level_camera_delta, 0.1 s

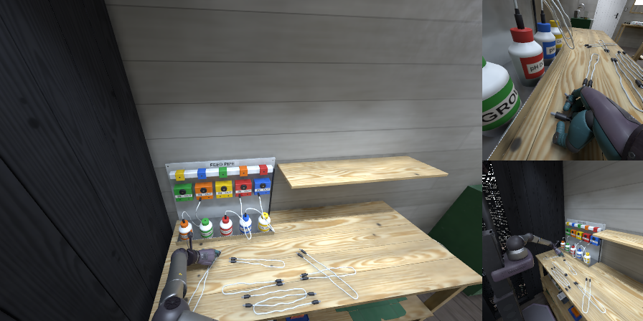R -177 925 574, -1 85 53, 100 0 4, 13, tips 17 28 107, 17 67 108, 6 44 74, -10 40 66, -21 39 59. Base. Camera 928, 0 47 88, 100 0 0

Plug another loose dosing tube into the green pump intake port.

R500505501500500500501t500500500i500500500m500500500r500500500l500500499 B500500500
